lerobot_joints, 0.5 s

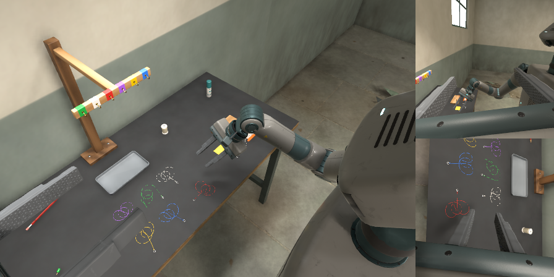R joints 15 32 -15 128 -137 92 -50, 555 -220 162, 46 32 -83, 89 -12 44, 45. L joints 53 36 23 133 -52 84 24, 345 208 678, 6 -100 -7, -97 -8 24, 128. Torso joints 788. Camera 120 259 1003, 44 -50 -75, -75 -66 0
{"right_j1.pos": 14.9, "right_j2.pos": 32.0, "right_j3.pos": -14.6, "right_j4.pos": 127.7, "right_j5.pos": -137.2, "right_j6.pos": 92.5, "right_j7.pos": -50.0, "right_grip.pos": 35, "left_j1.pos": 53.0, "left_j2.pos": 36.3, "left_j3.pos": 22.9, "left_j4.pos": 133.2, "left_j5.pos": -51.8, "left_j6.pos": 84.4, "left_j7.pos": 24.0, "left_grip.pos": 100, "t1.pos": 787.8}

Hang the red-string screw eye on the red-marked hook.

{"right_j1.pos": 12.6, "right_j2.pos": 26.3, "right_j3.pos": -37.7, "right_j4.pos": 127.9, "right_j5.pos": -164.7, "right_j6.pos": 94.6, "right_j7.pos": -44.6, "right_grip.pos": 22, "left_j1.pos": 52.9, "left_j2.pos": 36.3, "left_j3.pos": 22.8, "left_j4.pos": 133.2, "left_j5.pos": -51.9, "left_j6.pos": 84.4, "left_j7.pos": 24.0, "left_grip.pos": 100, "t1.pos": 787.8}
